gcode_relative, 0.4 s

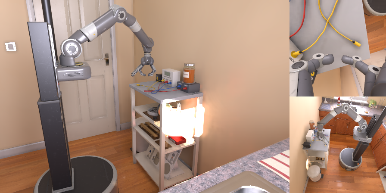R 663 259 948, 0 10 -100, -95 30 3, 18, tips 0 -21 158, 30 125 156, 0 20 160, -30 125 157. Base. Camera 68 -1358 1292, 32 90 -30, 94 -34 -1

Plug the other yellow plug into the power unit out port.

G91 G1 X-46.7 Y8.8 Z-8.0 A-3.5 B1.4 C25.0 S17.8
